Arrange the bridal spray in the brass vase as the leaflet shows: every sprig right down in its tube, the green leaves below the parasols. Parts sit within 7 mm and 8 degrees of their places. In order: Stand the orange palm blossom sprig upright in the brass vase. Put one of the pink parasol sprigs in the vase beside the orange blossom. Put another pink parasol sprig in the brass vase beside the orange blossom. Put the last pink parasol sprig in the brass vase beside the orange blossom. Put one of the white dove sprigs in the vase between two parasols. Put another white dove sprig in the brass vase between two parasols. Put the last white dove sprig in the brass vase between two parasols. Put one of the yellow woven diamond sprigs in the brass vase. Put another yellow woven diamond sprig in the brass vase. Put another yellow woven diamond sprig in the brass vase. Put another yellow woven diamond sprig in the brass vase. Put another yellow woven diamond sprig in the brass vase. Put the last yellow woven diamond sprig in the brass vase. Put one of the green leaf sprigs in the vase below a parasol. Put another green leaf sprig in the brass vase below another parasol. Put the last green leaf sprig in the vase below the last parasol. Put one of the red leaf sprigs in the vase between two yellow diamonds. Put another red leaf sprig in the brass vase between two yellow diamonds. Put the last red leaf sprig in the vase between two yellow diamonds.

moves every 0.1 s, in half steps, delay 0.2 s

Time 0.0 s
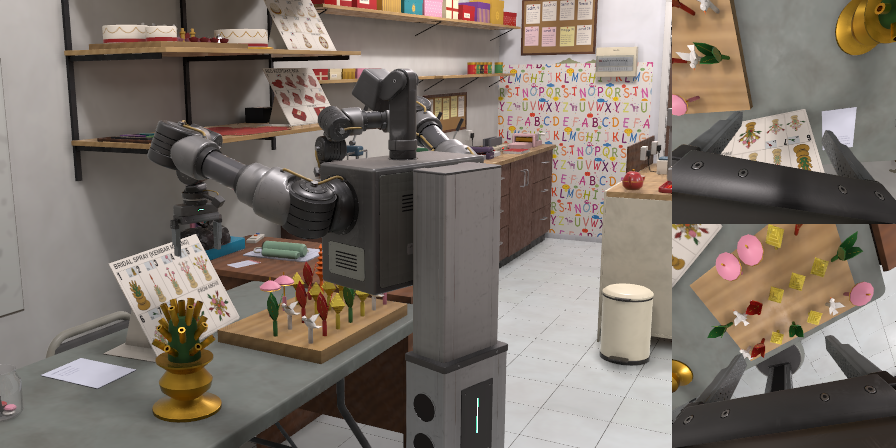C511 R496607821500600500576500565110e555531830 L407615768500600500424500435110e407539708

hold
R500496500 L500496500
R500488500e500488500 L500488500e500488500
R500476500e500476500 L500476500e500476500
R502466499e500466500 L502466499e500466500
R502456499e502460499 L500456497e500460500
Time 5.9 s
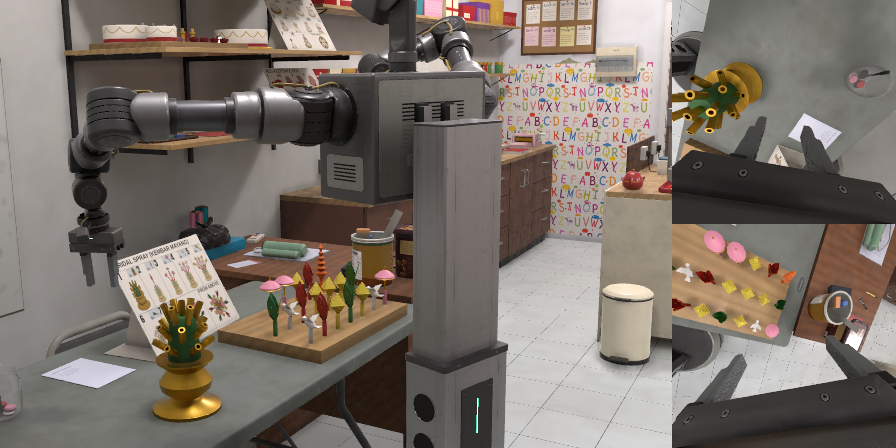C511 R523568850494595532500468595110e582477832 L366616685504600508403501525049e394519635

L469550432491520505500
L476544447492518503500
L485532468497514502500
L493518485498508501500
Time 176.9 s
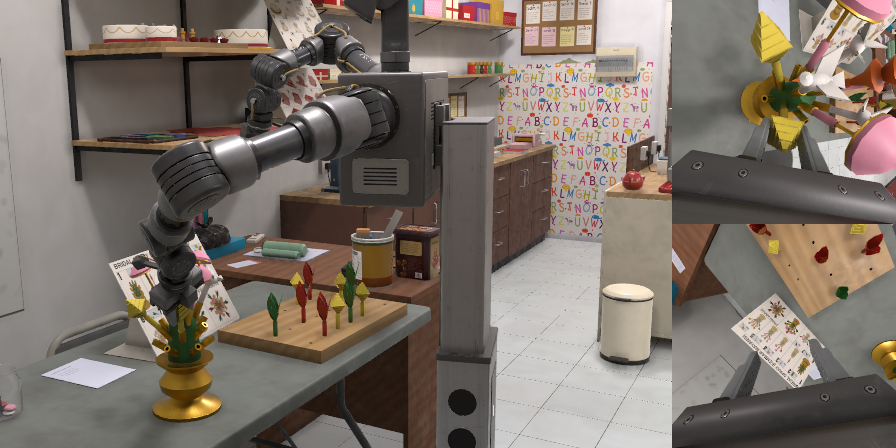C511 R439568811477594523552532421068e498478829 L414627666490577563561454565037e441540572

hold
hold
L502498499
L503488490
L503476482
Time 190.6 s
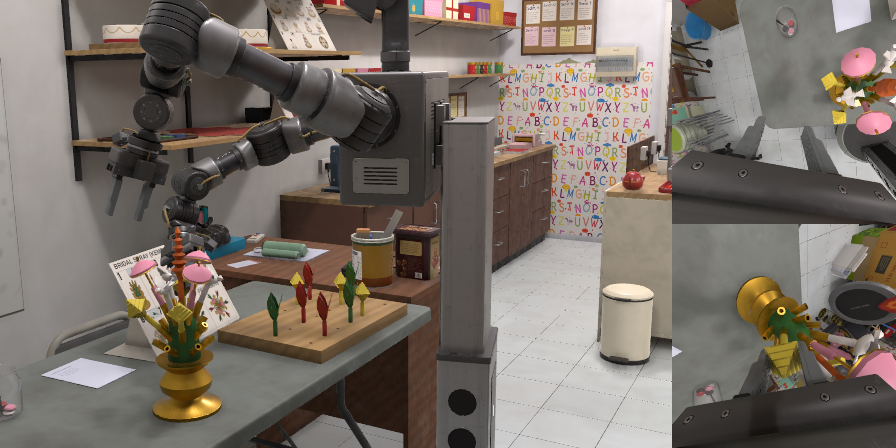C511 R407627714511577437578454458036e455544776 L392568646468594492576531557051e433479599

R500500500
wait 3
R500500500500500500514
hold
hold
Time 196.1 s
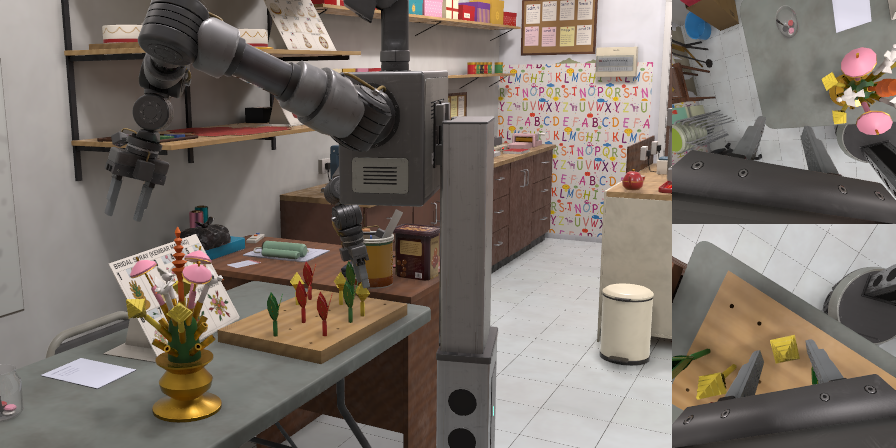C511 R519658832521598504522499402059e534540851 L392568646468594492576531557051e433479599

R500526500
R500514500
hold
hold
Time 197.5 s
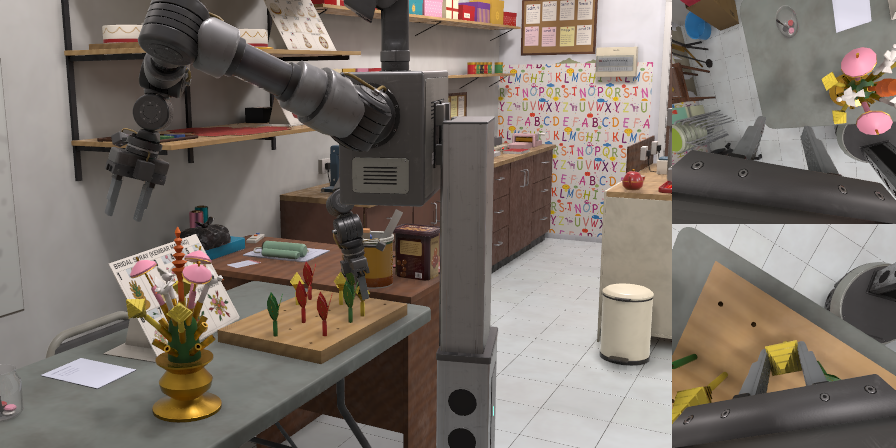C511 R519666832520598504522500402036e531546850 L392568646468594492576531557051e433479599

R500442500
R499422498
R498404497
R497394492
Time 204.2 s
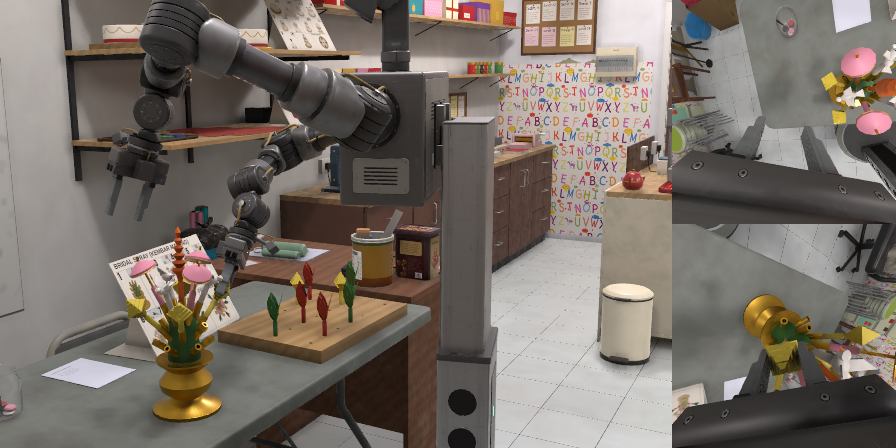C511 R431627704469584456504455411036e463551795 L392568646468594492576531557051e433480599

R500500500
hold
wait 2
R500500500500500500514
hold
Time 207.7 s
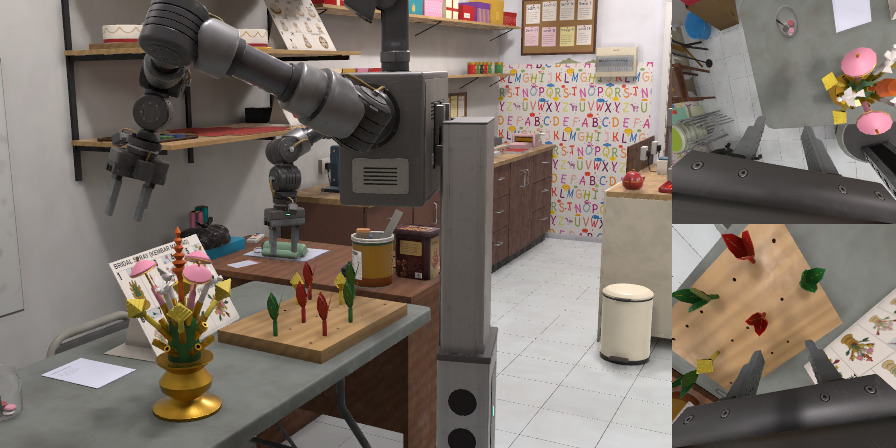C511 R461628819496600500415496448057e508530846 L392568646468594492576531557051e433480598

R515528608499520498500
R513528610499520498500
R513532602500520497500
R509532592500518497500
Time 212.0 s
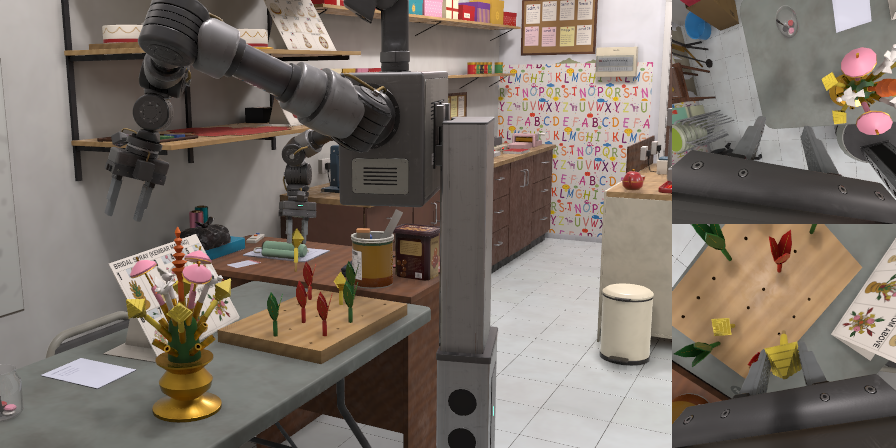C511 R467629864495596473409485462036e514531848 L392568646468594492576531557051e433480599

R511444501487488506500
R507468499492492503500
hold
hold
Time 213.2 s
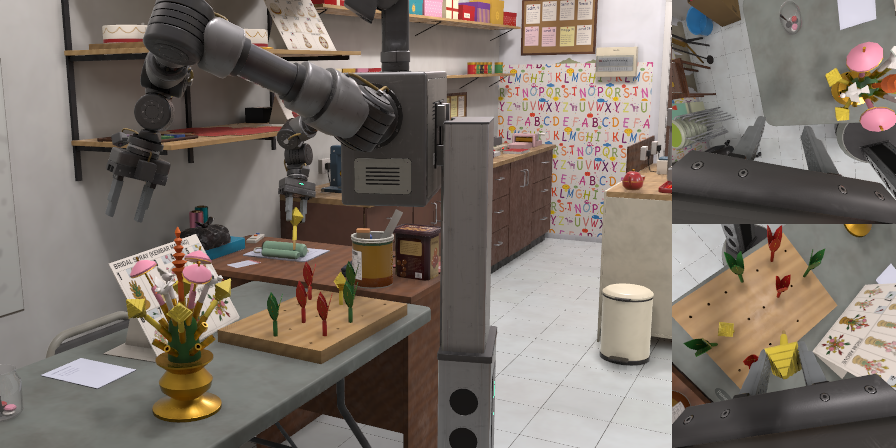C511 R465614863495590457417473451036e508524847 L394568641468594491574531560051e435480596

L501500494 B500500549
R500498497 B500500556
R499498498 B500500562
L502500499 B500500567
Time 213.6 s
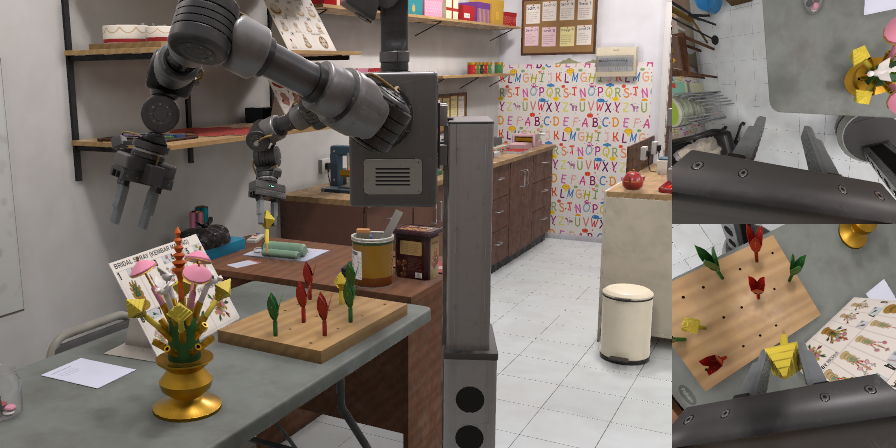C511 R442613850502590457425473440036e489524841 L402568620470594487565531569051e448480583

B500500572
R500500497 B500500576
L503500498500498500500 B500500578
B500500580
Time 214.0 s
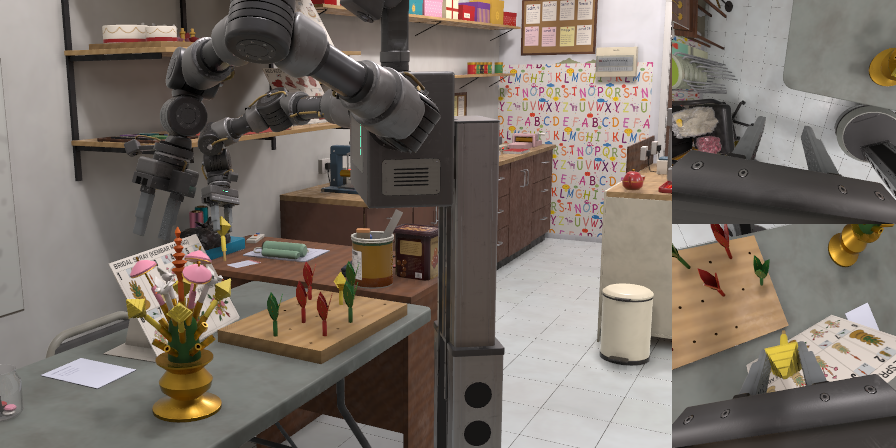C511 R411613825511590458439473426036e459524826 L421568592473594480549531581051e472480565

L502500499500500500500 B500500580
B500500581
B500500579
B500500578
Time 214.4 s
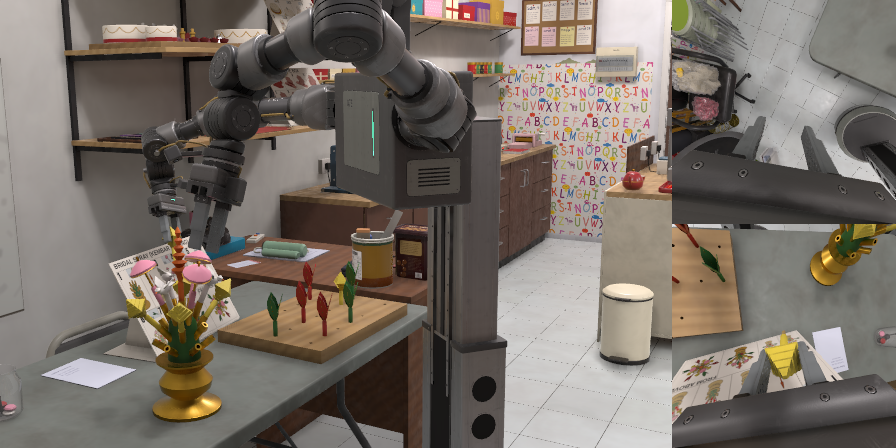C511 R383613788520590462459473413036e429524801 L449568564479594474527531591051e506480551

B500500575
L501498502 B500500571
B500500565
L500498503 B500500560
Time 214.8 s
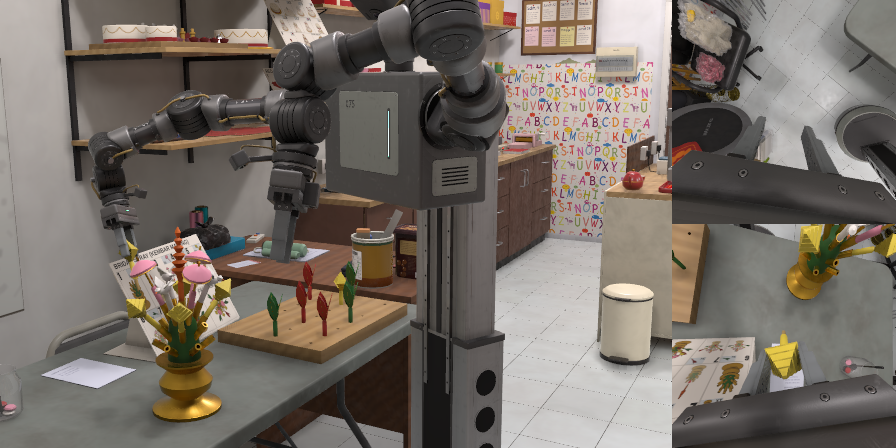C511 R365613747529590468481473406036e406524770 L482569545485594470505531595051e540480546

B500500554
R500500503 B500500546
L498500501 B500500539
B500500531
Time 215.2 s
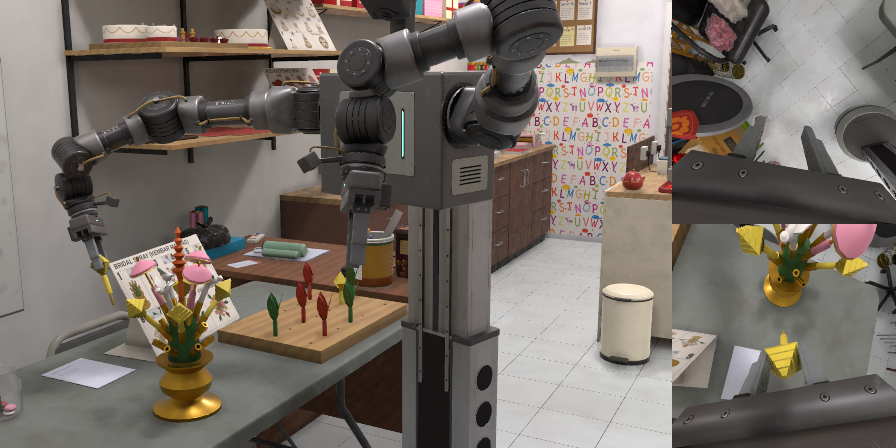C511 R358613714534590474498473404036e394524743 L509568536491594468488531594051e567480547

R500500503 B500500522
B500500514
R499500506 L497498502
hold
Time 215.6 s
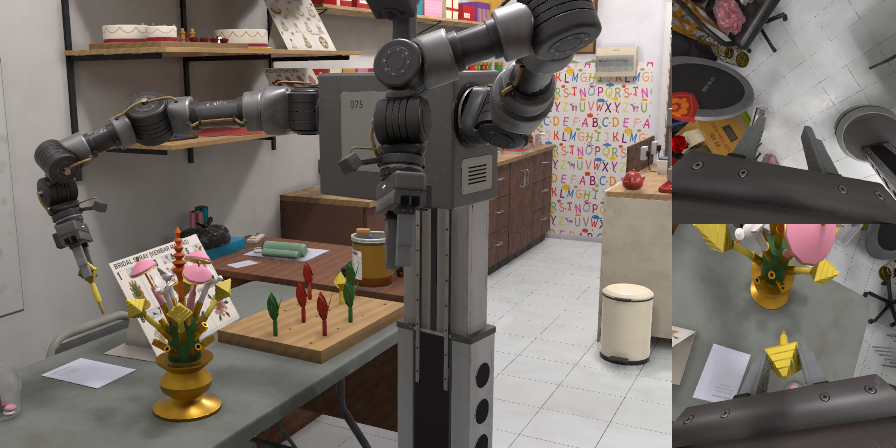C511 R357613698536590477506473404036e390524728 L523568534494594467480531593051e581480550

hold
hold
hold
hold
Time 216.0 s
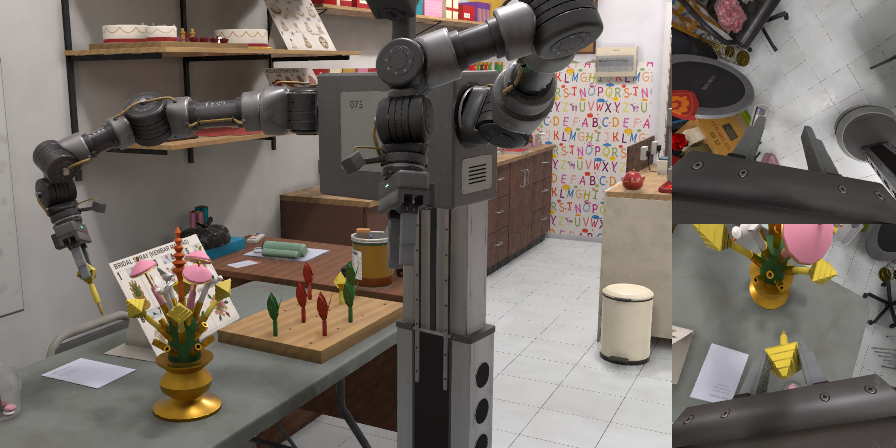C511 R357613698536590477506473404036e390524727 L523568534494594467480531593051e583480551

R511492501496496495500
R524484504493490491500
R536474510487482487500
R547472514485476484500
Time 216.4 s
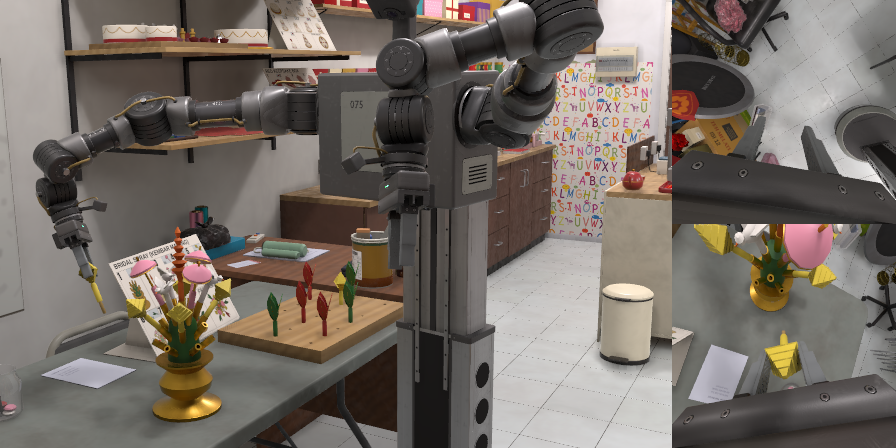C511 R358612698538589476508471405036e390524727 L523568534494594467480531593051e582480551

R554476516485474481500
R556488516488474482500
R557512508490478485500
R558534500490484487500
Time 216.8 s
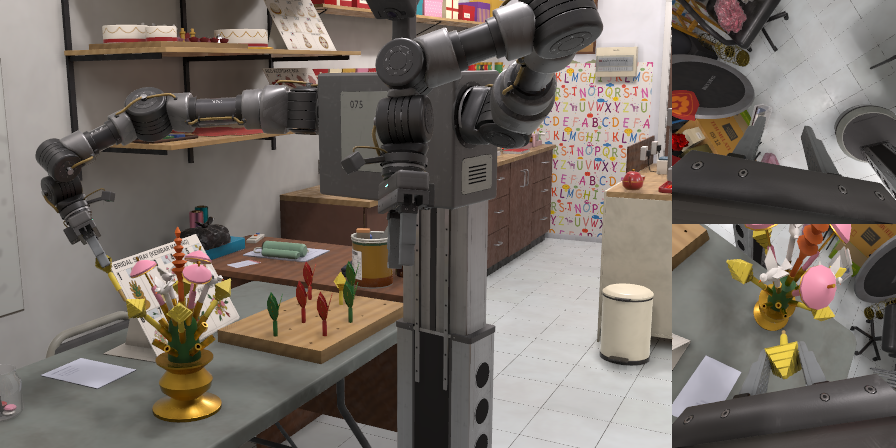C511 R368607701552582475519460410036e390522729 L523568534494594467480531593051e582480551

R549544494494490492500
R535538493
R524530491
R518522493
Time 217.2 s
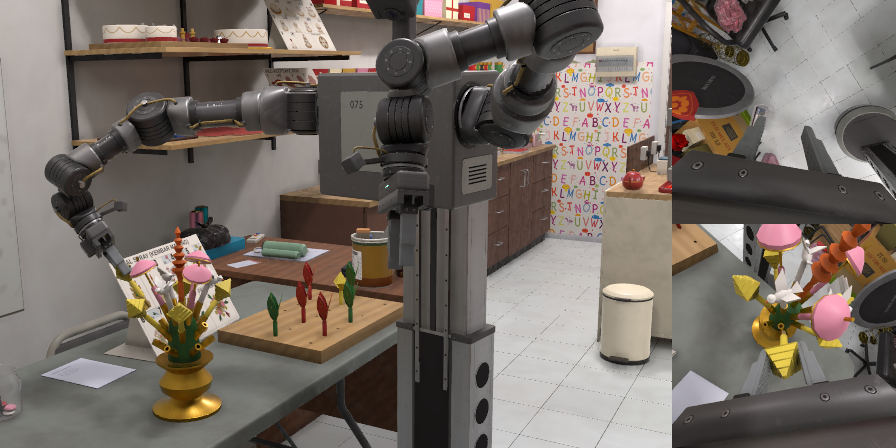C511 R379614700561576477526454415036e390525731 L523568534494594467480531593051e582480551

hold
hold
R499500498
hold
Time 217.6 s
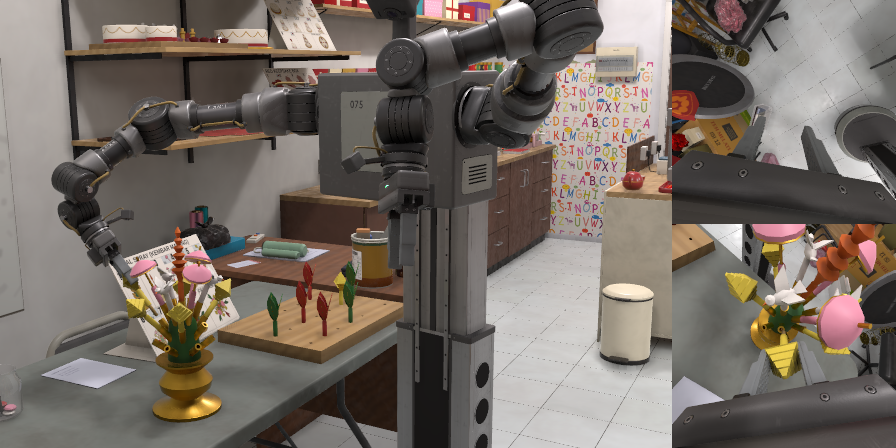C511 R382618699561576477525454415036e391527734 L523568534494594467480531593051e582480551

hold
R501500502
R504502505
R506504508498502501500
R505506509
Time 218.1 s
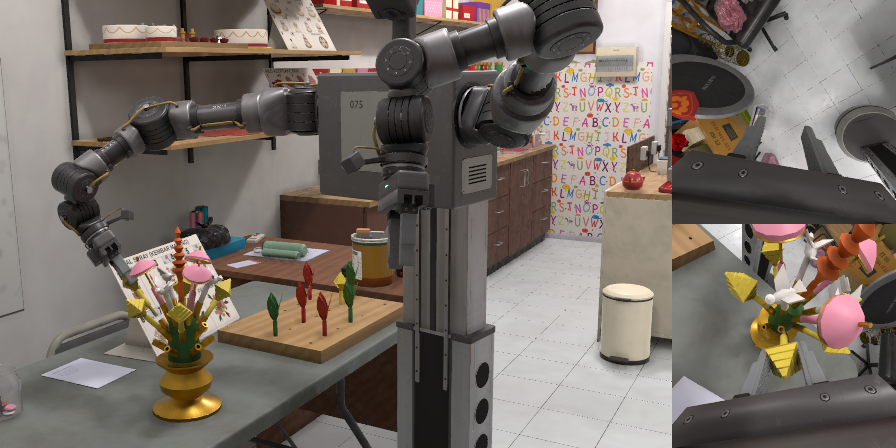C511 R382618699561576477525454415036e391527734 L523568534494594467480531593051e582480551

hold
R501502502
R503504498
R506506498
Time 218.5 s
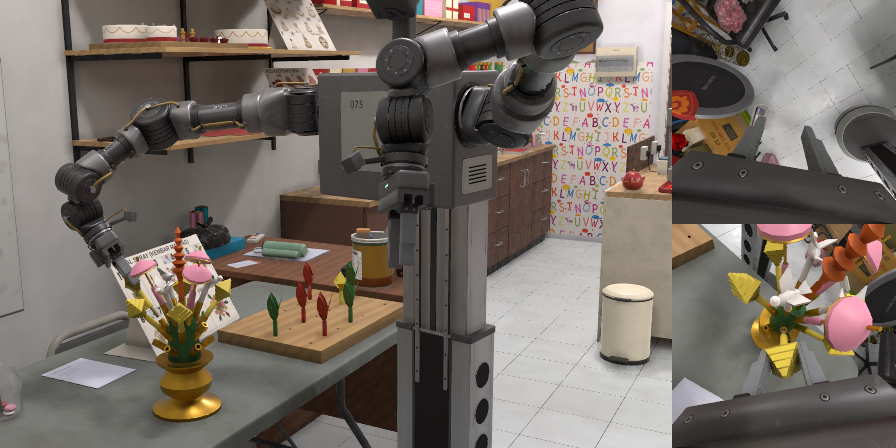C511 R383619701560576475525453415036e391528737 L523568534494594467480531593051e582480551

R508506497
R507508499
R507508499
R506508498
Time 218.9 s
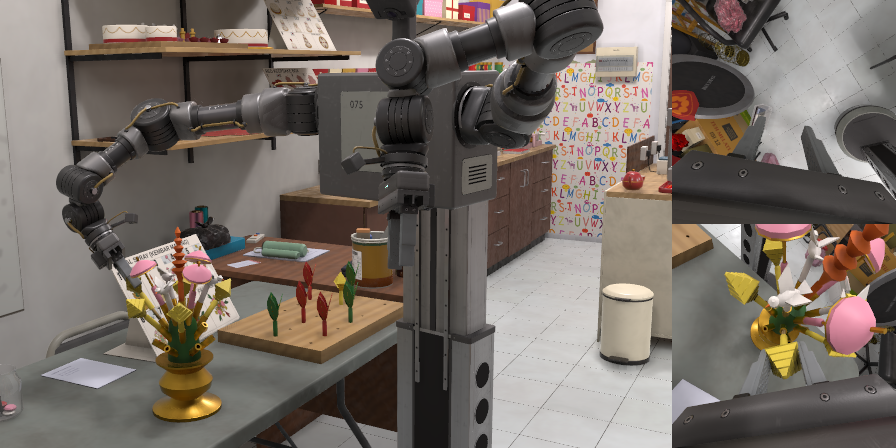C511 R384620700560576476525453415036e391528738 L523568534494594467480531593051e582480551

R506508498
R506508498
R506508498
R506508498
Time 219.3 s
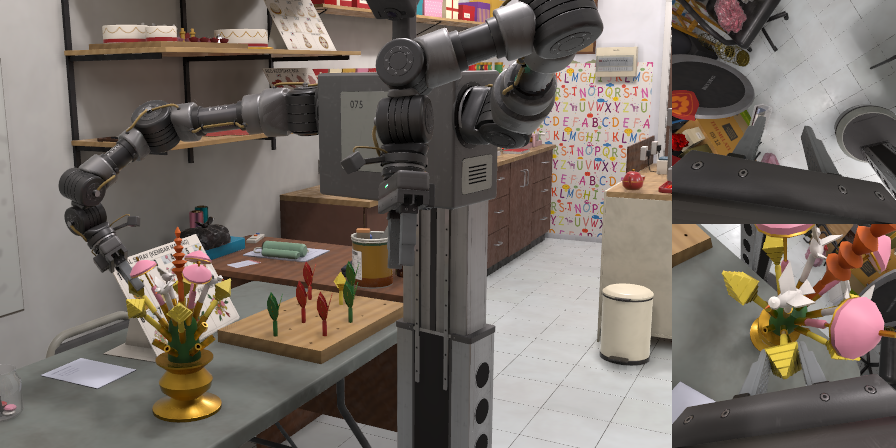C511 R385622700560576476525453415036e391529738 L523568534494594467480531593051e582480551

R506508498
R506508498
R506508498
R506508498
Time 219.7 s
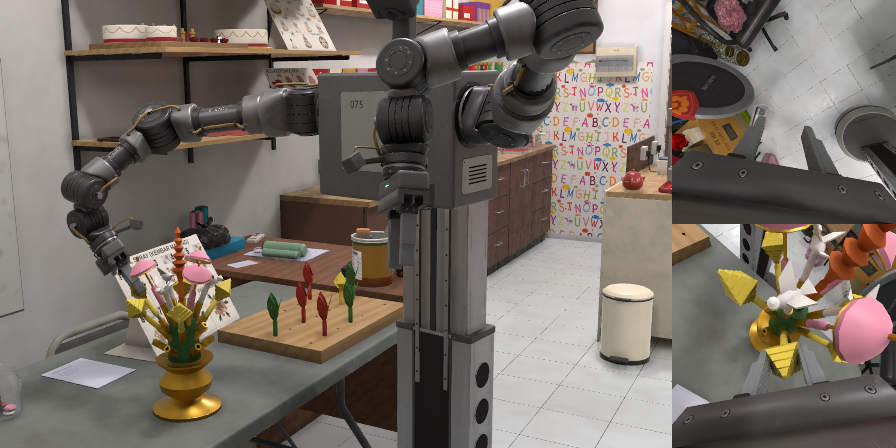C511 R387624699560576476525453415036e392530739 L523568534494594467480531593051e582480551

R506508498
R506508498
R506508498
R506508498
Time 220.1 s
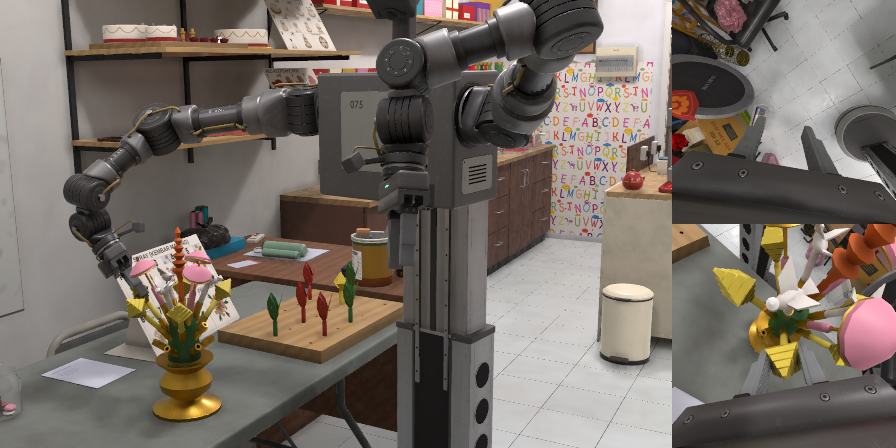C511 R388626699560576476525453415036e392531739 L523568534494594467480531593051e582480551

hold
hold
R500500500
hold
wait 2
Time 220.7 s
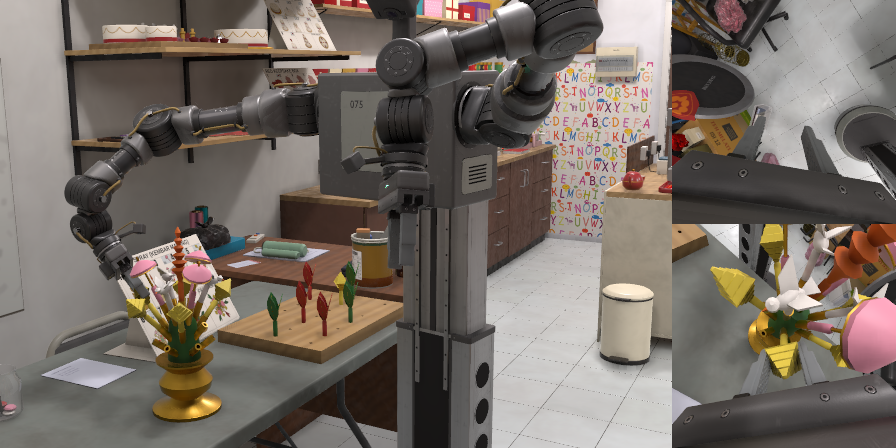C511 R388626699560576475525453415036e392532740 L523568534494594467480531593051e582480551

R500500500500500500514
hold
hold
hold
R500498500
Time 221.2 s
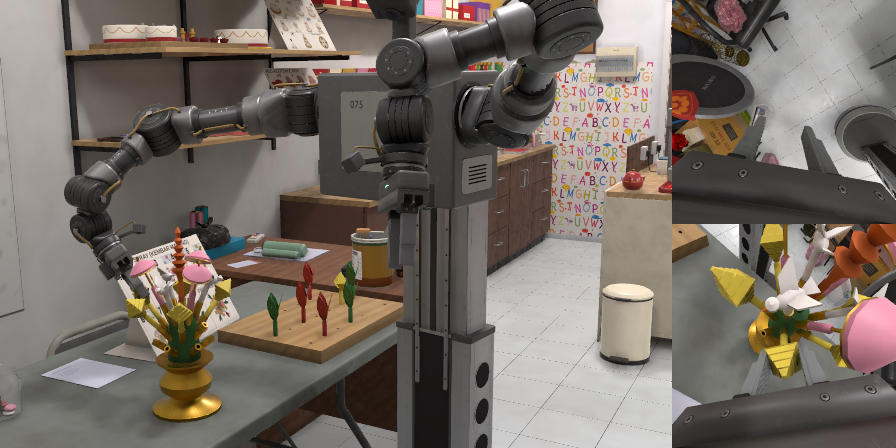C511 R388626698560576476525453415043e392532739 L523568534494594467480531593051e582480551

R494490502
R487480506
R472466510
R462452513
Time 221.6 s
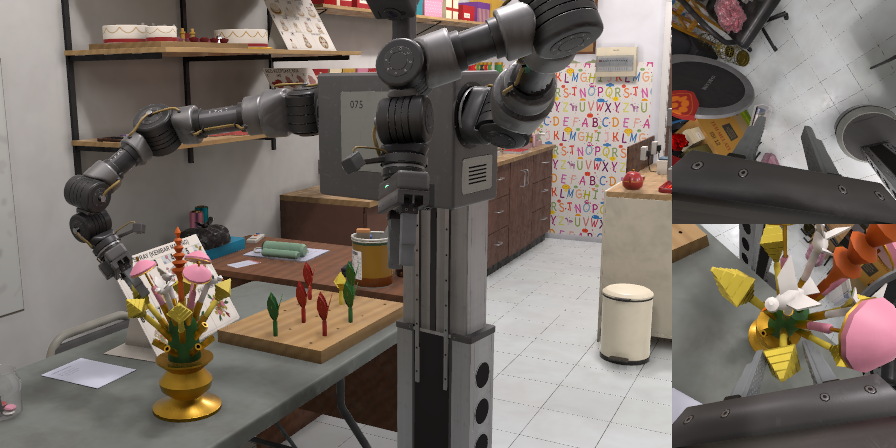C511 R388626699560576476525453415050e392531739 L523568534494594467480531593051e582480551

R457446514506508501500
R454448513510516500500
R462464510514522499500
R473480504518528496500
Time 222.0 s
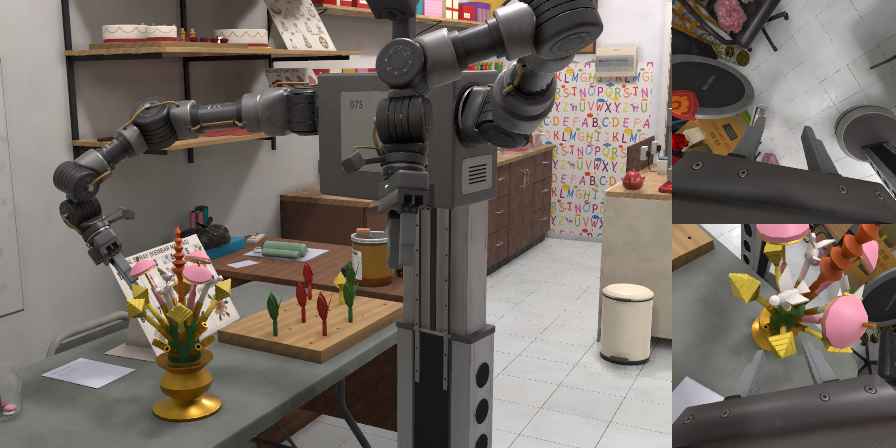C511 R381617701559577475523454414050e391527737 L523568534494594467480531593051e582479551

R480490501519532495500
R483496498518534496503
R483500498518534496500
R486502498518534496500
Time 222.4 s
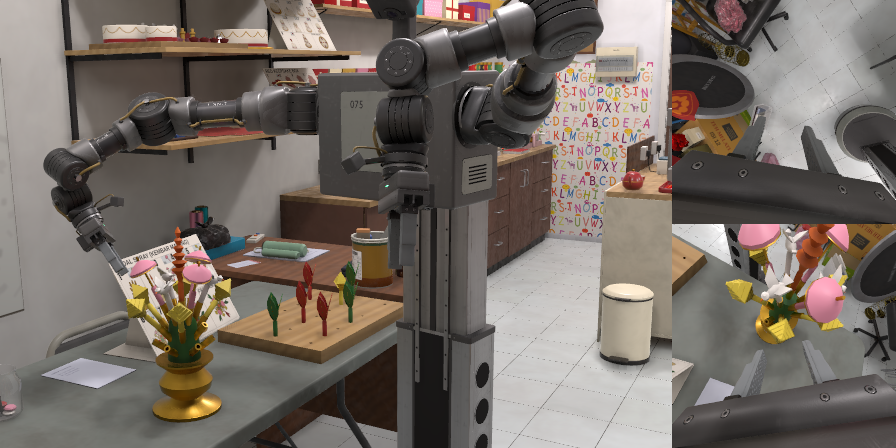C511 R374611702556578473504465407050e390525734 L523568534494594467480531593051e582480551

R486502496518534496500e502496516
R488504494515534496500e505494522
R488504494515534496500e502498519
R489506496515534496500
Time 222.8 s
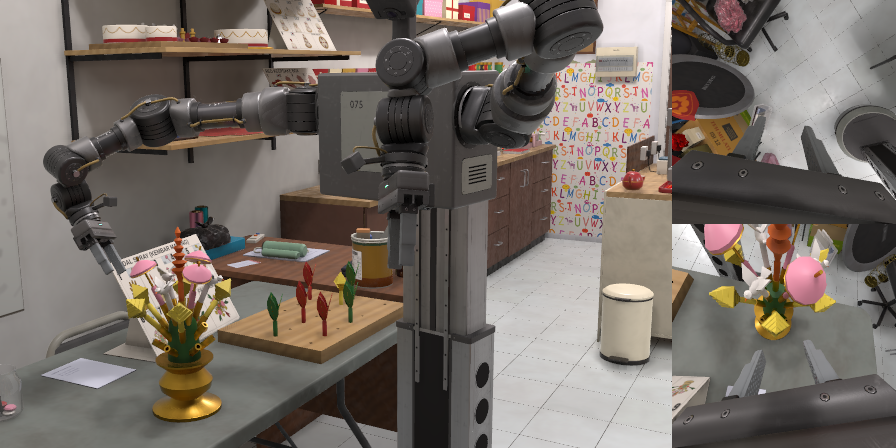C511 R371611702551581470479477405053e391525737 L523568534494594467480531593051e582479551

R491506495515534496503
R491506495515534496500
R489506496513534494500
R491506495513534494500
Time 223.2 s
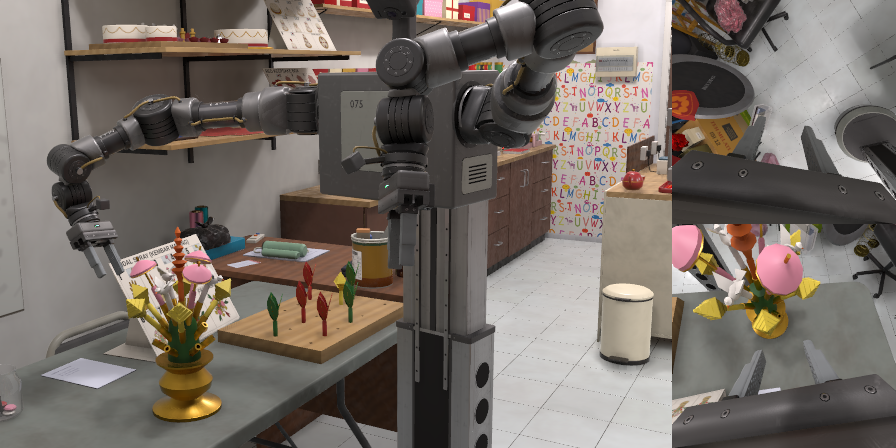C511 R368613701546582466456488411053e392526741 L523568534494594467480531593051e582479551

R491506495515534496500
R491508495515534496500
R491508495515536496500
R492508493515534496500
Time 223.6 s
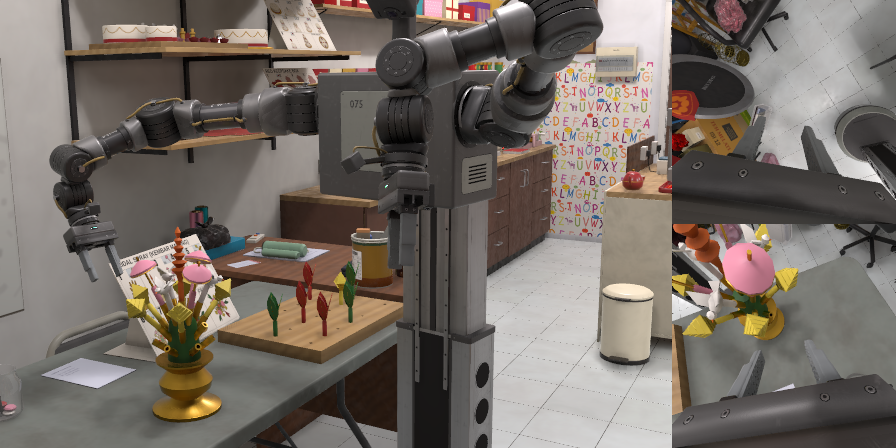C511 R366614700540584465435499424056e392527744 L523568534494594467480531593051e582479551

R491506495515534496500
R492506496515534496503
R492506496513532497500
R493506495512528498500
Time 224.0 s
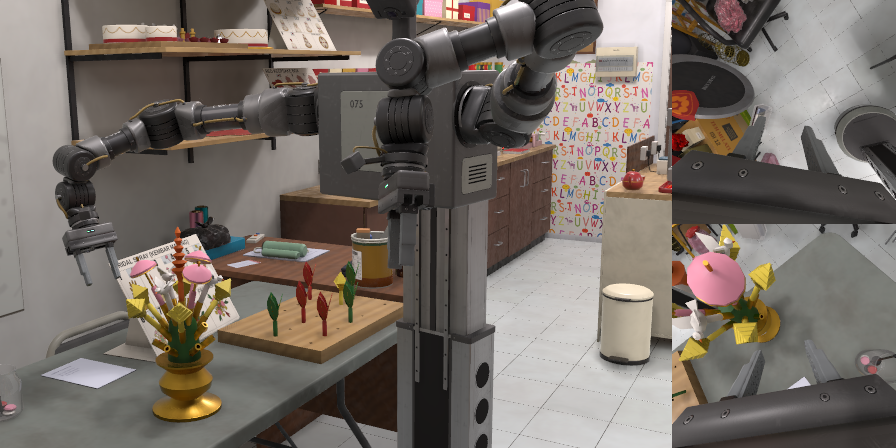C511 R364616698534587464418509444056e393529747 L523568534494594467480531593051e582479551

R495504497509524498500
R498502497507518499500
R499500498504510499500
hold
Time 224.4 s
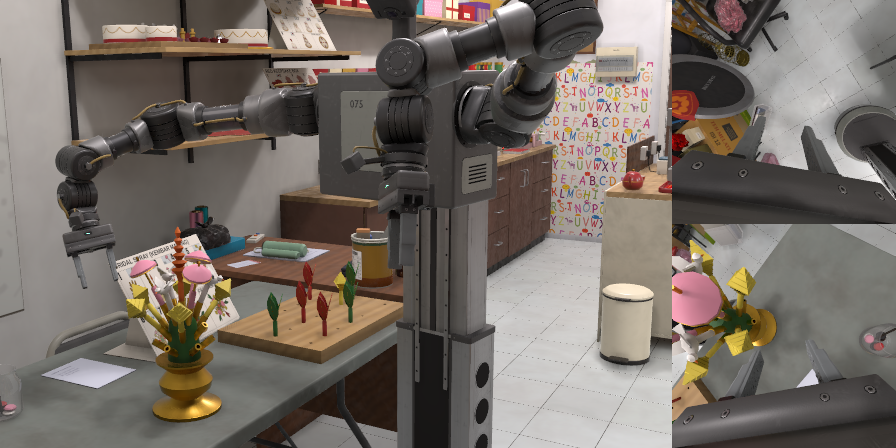C511 R363617698528589465408515463059e394529749 L523568534494594467480531593051e582479551

hold
hold
B500500498
B500500493
B500500485
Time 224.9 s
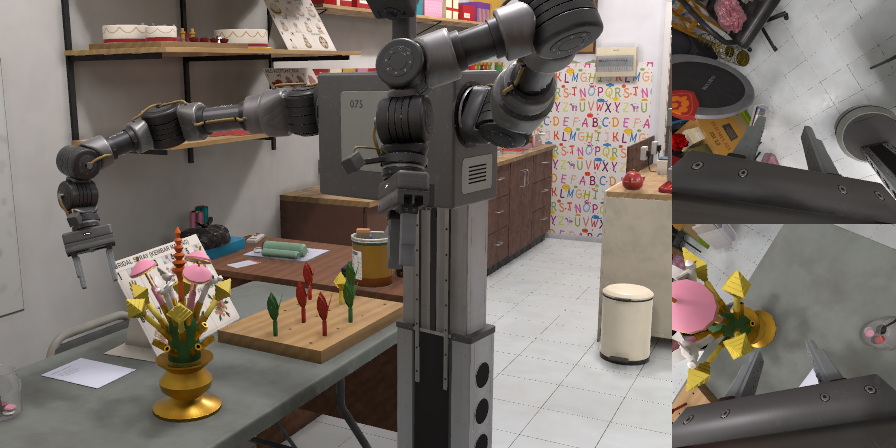C511 R362617697527590466407516468059e394529749 L523568534494594467480531593051e582479551

B500500476
R498502504 L497498502 B500500468
R498502504500502500500 B500500460
B500500454
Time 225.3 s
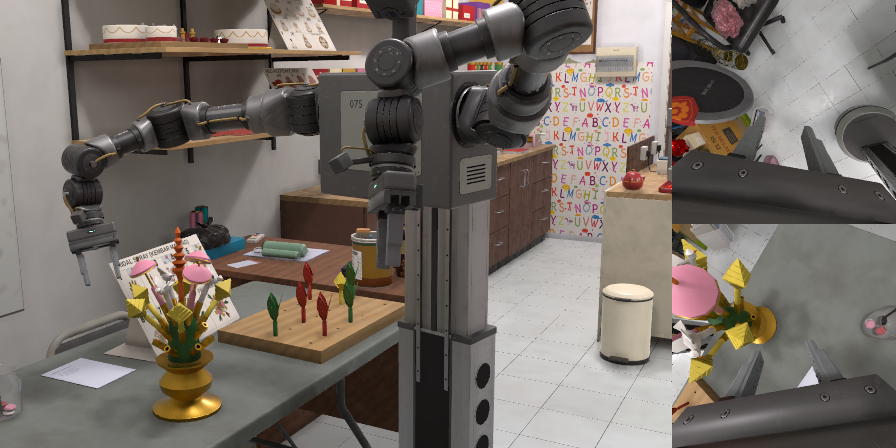C511 R363617705526590465405516472059e397529755 L516568535492594468483531594051e576479549

R500500503 L498500501 B500500447
B500500442
R502500503 B500500435
B500500429
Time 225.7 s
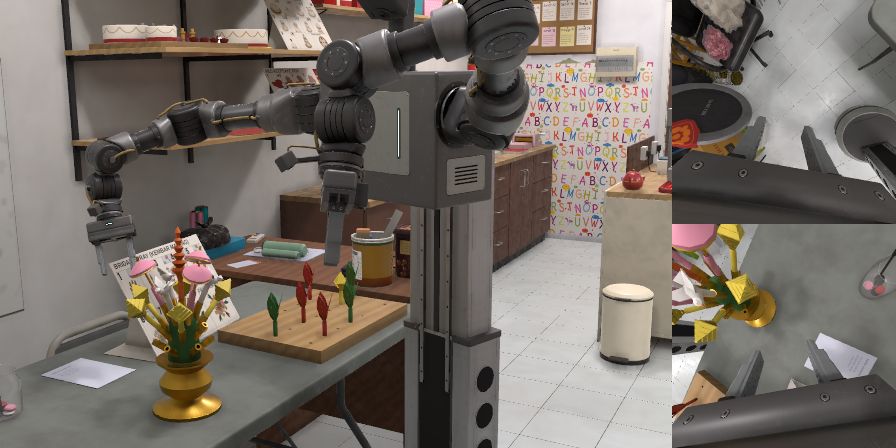C511 R366617731520590462402516486059e407529776 L494568541488594469497531595051e556479546

B500500426
L500498503 B500500425
B500500421
B500500419
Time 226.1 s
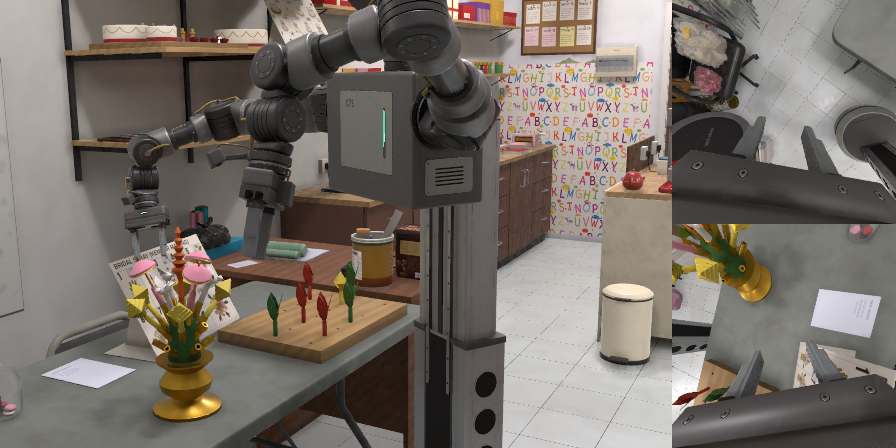C511 R379617768512590458402516507059e428529803 L463568555482594472517531594051e525479547

B500500418
R501498502 L501500502 B500500419
B500500421
B500500421
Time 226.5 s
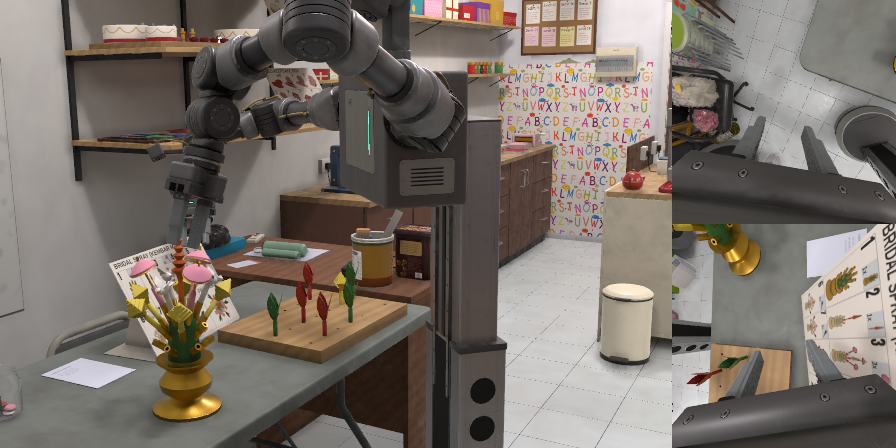C511 R402617806501590457406516531059e459529828 L432568579476594478539531587051e490479557

B500500423
B500500428
B500500432
R500500497 B500500437
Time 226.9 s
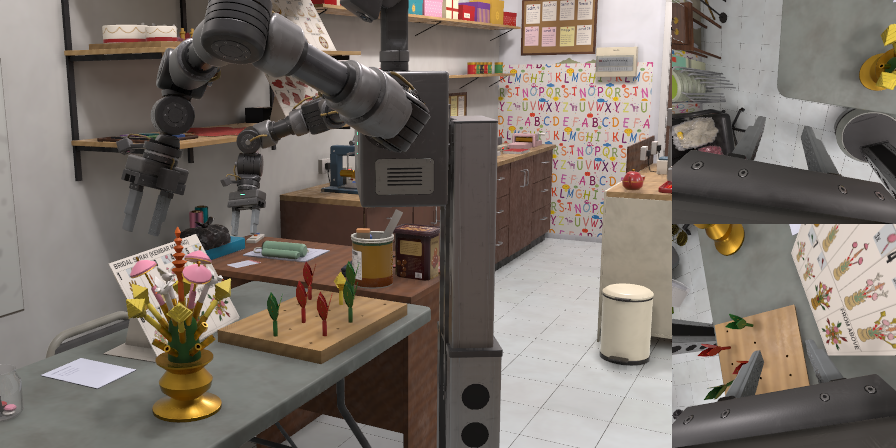C511 R434617837491590457416516552059e494529845 L409568609471594484559531575051e459479574

L500500497 B500500443
B500500449
R499498498 L500500497 B500500458
B500500465
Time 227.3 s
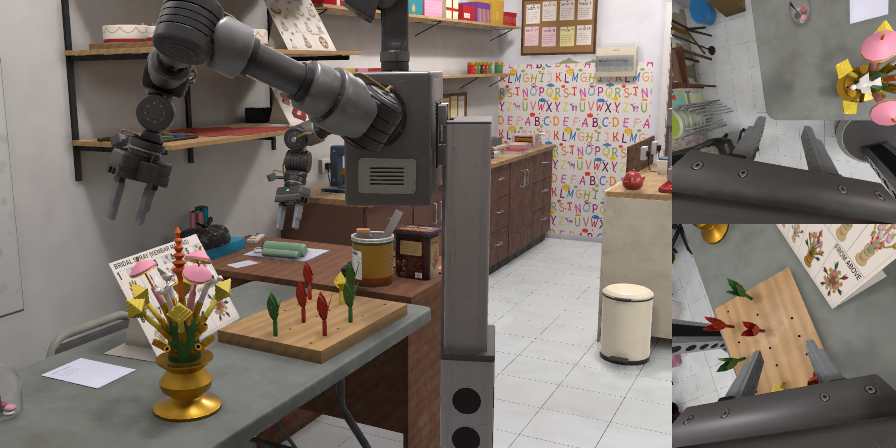C511 R464617856483590460428516568059e525529852 L395568638468594490572531562051e438479593

R498498497 L501500494 B500500472
B500500479
B500500488
R496500498 L500500497
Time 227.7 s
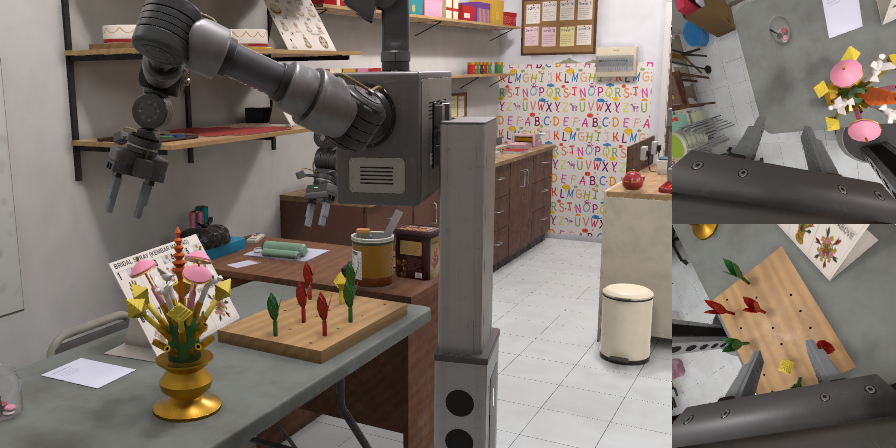C511 R483617864478590462436516575059e543529853 L390568655467594493579531553051e427479605

hold
R499498498
hold
hold
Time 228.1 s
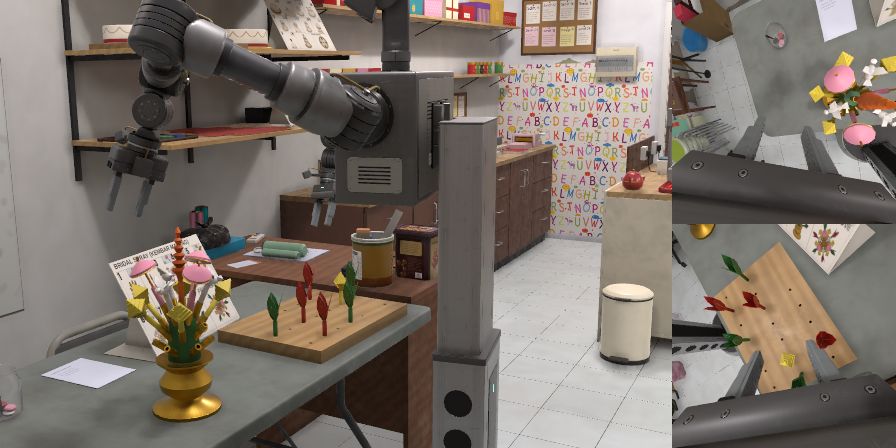C511 R486617865477590463438516577059e546530853 L389568658467594494580531552051e426479608

hold
R503500500500508497500
R503502500501516494500
R506506498503526490500
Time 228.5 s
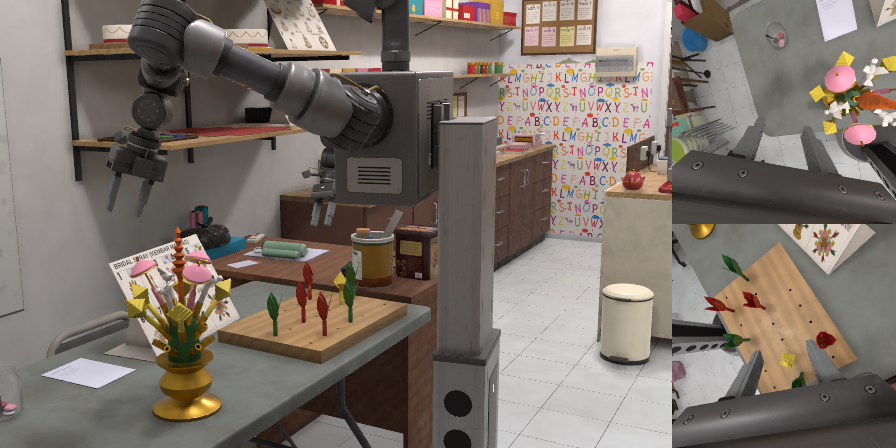C511 R486617865477590463438516577059e546529853 L389568657467594494580531552051e426479607

R506510495504532489500
R508512494504536489500
R508512494504536489500
R508512494504538489500
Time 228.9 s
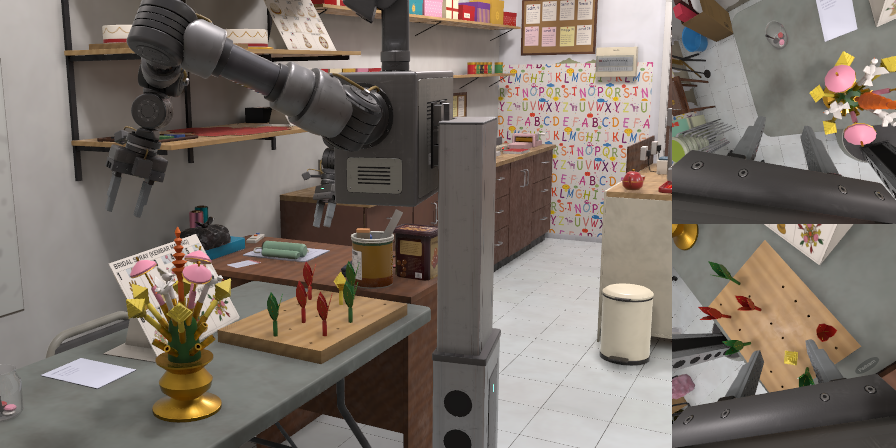C511 R487618864477592468453518586059e550530853 L389568657467594494580531552051e426479607

R508512497503538490500
R509512495503536490500
R509512495505536491500
R512512496507538492500
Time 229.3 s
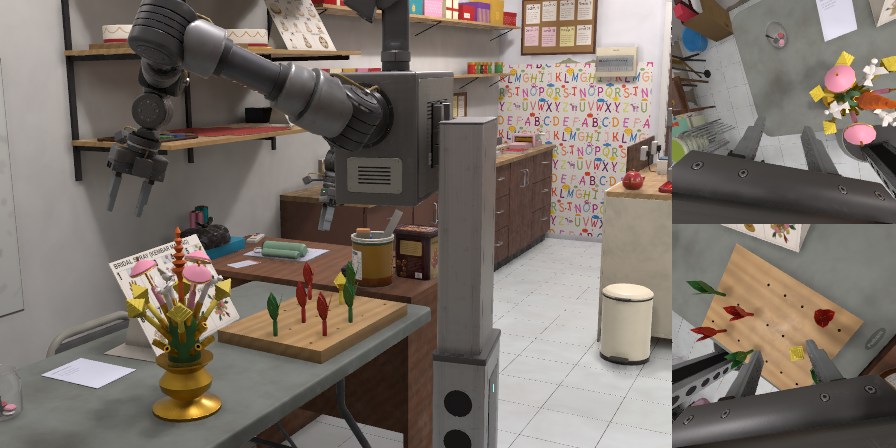C511 R489621864477595477480519596059e555530853 L389568657467594494580531552051e426479607

R513512497507538492500
R510512497505536493500
R510512497505536493500
R512512498508538494500
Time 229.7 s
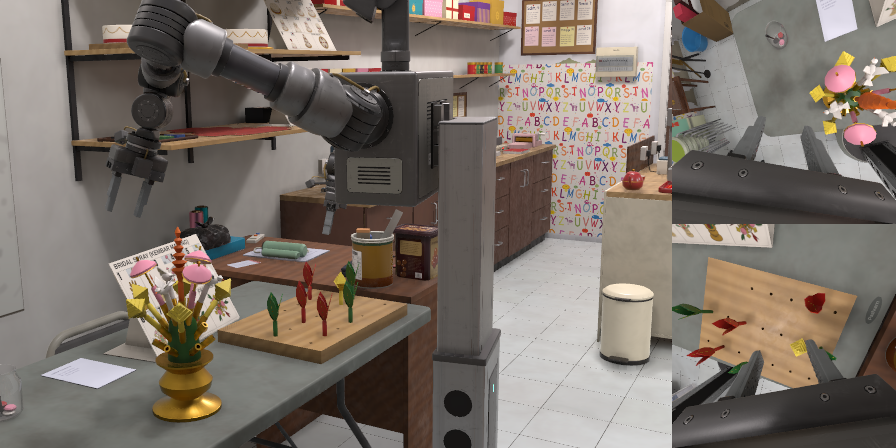C511 R491624863478597487508515599059e559530853 L389568657467594494580531552051e426479608

R513512500509538495500
R512514498508536497500
R513514500508536497500
R513514500510538497500
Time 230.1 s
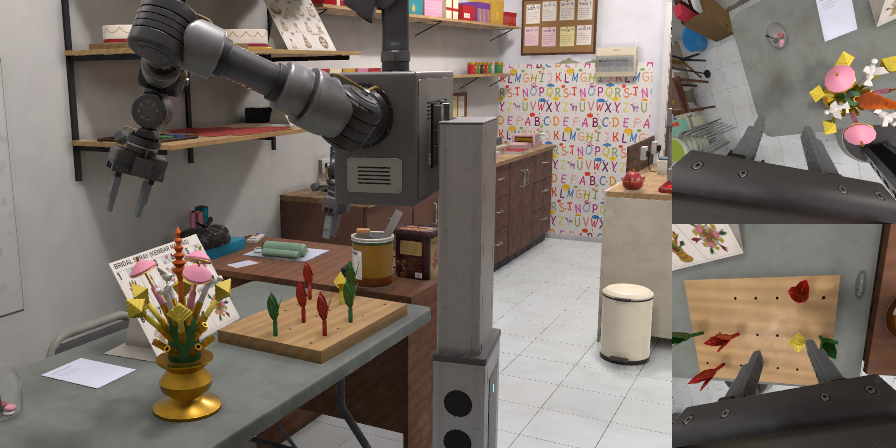C511 R493626862481598498535509593059e561531853 L389568657467594494580531552051e426479608

R511512501510536500500
R510514500510536500500
R511514501510538500500
R511514501511536501500
